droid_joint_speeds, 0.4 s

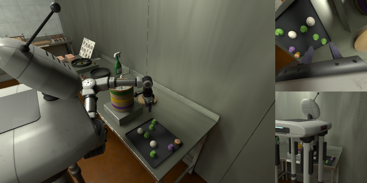R joints -76 105 85 107 75 87 -17, 693 163 195, 6 -1 -100, 25 97 0, 53. Torso joints 683. Base. Camera 189 -452 872, 46 69 -56, 83 -56 -1

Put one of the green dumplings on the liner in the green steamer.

[0.28, -0.21, 0.40, 0.04, 0.29, -0.22, -0.25, 0.52, 0.000, 0.000, 0.000, 0.000]
